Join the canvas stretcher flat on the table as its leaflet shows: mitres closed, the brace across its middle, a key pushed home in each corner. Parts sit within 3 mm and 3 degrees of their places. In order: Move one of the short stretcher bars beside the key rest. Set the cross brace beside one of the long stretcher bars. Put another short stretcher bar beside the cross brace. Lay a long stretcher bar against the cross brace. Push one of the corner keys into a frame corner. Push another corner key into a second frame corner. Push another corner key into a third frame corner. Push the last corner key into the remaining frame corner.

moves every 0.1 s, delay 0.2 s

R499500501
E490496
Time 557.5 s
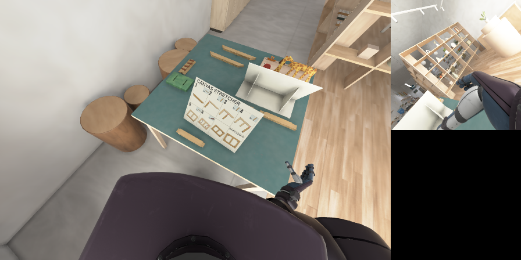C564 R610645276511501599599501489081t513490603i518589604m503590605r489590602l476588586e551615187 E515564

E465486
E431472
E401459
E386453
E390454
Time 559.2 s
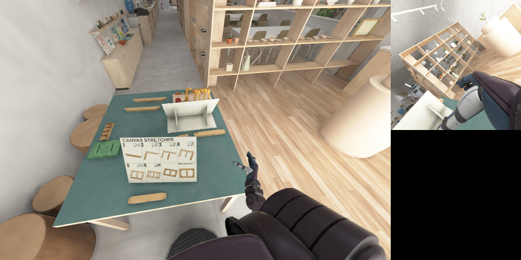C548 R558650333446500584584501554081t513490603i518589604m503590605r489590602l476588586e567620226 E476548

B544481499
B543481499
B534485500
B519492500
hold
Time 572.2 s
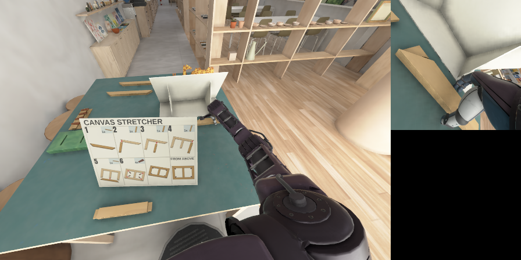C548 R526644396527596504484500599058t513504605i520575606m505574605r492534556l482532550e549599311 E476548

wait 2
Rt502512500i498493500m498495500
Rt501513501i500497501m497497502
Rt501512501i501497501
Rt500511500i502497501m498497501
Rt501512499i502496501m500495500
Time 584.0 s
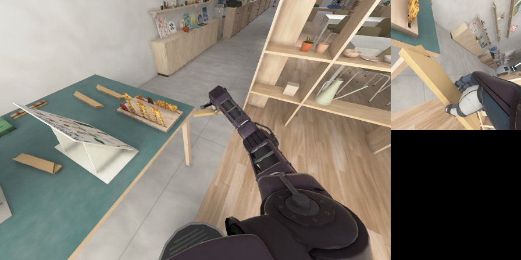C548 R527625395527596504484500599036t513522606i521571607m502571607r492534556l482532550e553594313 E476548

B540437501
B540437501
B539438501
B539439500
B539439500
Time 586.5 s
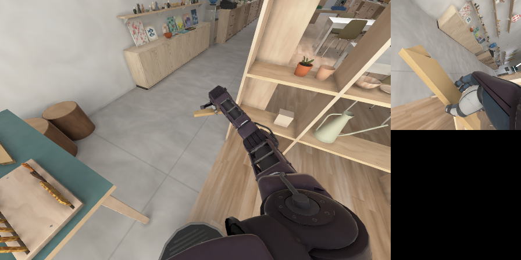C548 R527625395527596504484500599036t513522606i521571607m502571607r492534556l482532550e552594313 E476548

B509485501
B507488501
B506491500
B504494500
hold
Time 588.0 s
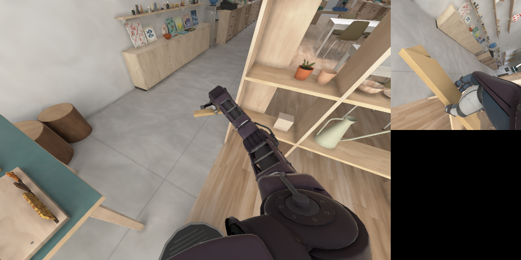C548 R527625395527596505484500599036t513522606i521571607m502571607r492534556l482532550e553594314 E476548

B515488518
B517486521
B520484524
B522482527
B525480530
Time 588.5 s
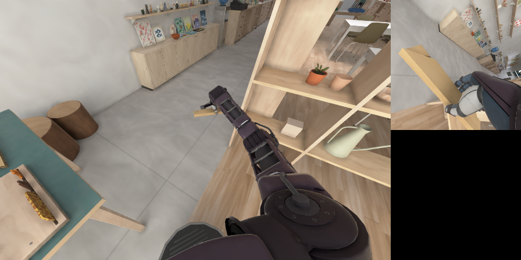C548 R527625395527596504484500599036t513522606i521571607m502571607r492534556l482532550e553594313 E476548

B527478532
B530476535
B532474539
B534473542
B536471544
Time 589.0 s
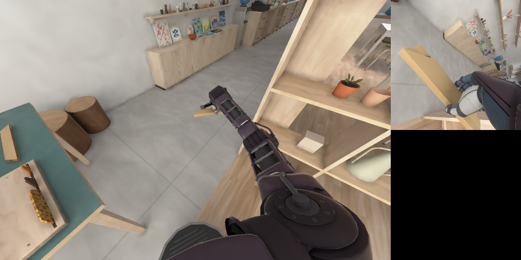C548 R527625395527596504484500599036t513522606i521571607m502571607r492534556l482532550e553594313 E476548

B539470545
B541468548
B543467551
B545465553
B547464555
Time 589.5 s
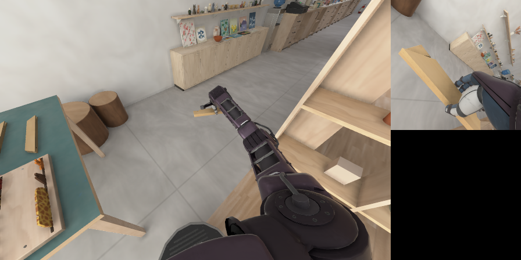C548 R527625395527596504484500599036t513522606i521571607m502571607r492534556l482532550e552594313 E476548

B548463557
B550462559
B552460561
B553460562
B555459565
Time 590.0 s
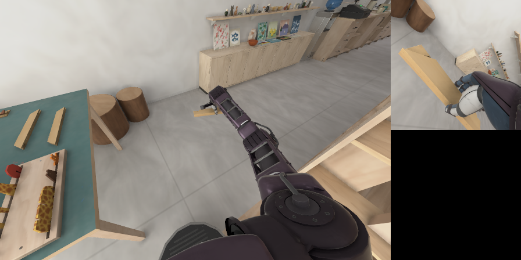C548 R527625395527596504484500599036t513522606i521571607m502571607r492534556l482532550e552594314 E476548

B556458566
B557457567
B558456568
B558456569
B559455570
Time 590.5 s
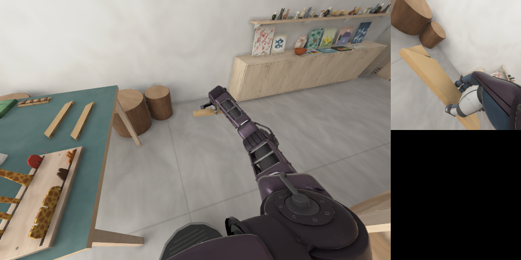C548 R526625395527596504484500599036t513522606i521571607m502571607r492534556l482532550e552594313 E476548

B560455570
B562454572
B561455571
B561454572
B561454572
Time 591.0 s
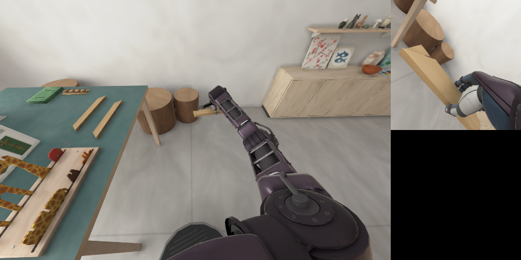C548 R526625395527596504484500599036t513522606i521571607m502571607r492534556l482532550e552594313 E476548

B561454572
B562454572
B561455571
B560455570
B560455571
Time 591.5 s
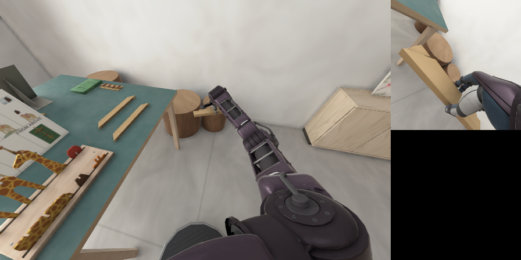C548 R526625395527596504484500599036t513522606i521571607m502571607r492534556l482532550e552594313 E476548

B559456570
B559456569
B559456568
B557457566
B556458566
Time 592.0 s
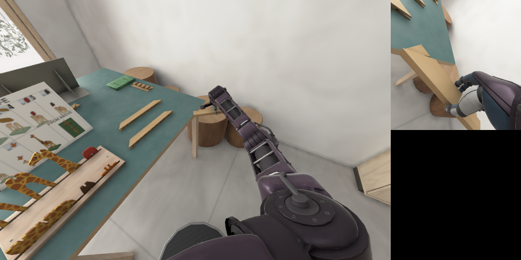C548 R526625395527596504484500599036t513522606i521571607m502571607r492534556l482532550e552594313 E476548

B554459564
B552460562
B552460561
B551461560
B548463557
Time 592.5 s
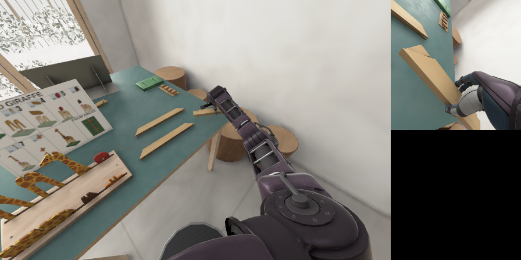C548 R526625395527596504484500599036t513522606i521571607m502571607r492534556l482532550e552594313 E476548

B547464556
B545466553
B543467551
B540468548
B538470545
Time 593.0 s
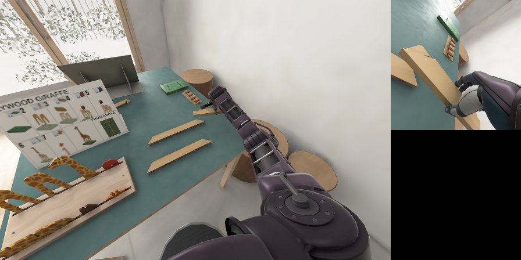C548 R526625395527596504484500599036t513522606i521571607m502571607r492534556l482532550e552594313 E476548

B536472543
B534473541
B531475538
B529477535
B527478532
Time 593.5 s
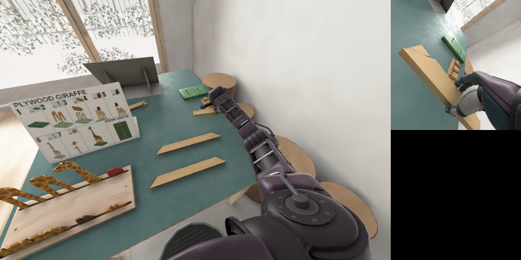C548 R527625395527596504484500599036t513522606i521571607m502571607r492534556l482532550e553594313 E476548

B525480529
B521482526
B519484523
B517486521
B514489517
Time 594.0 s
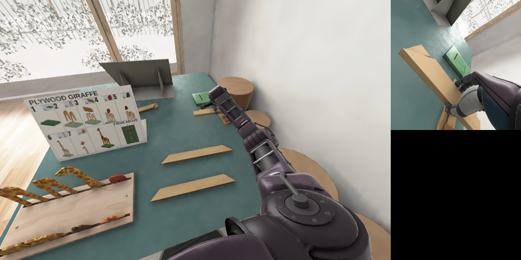C548 R527625395527596504484500599036t513522606i521571607m502571607r492534556l482532550e553594312 E476548

B511491514
B509493511
B507494508
B504496505
hold
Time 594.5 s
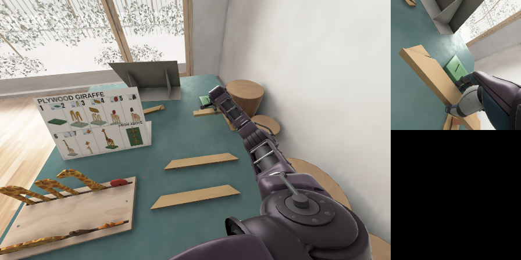C548 R527625395527596504484500599036t513522606i521571607m502571607r492534556l482532550e553594313 E476548

hold
R502500493500492500500
R505503488500484500500
R507504485500479500500
R507504484500479501500
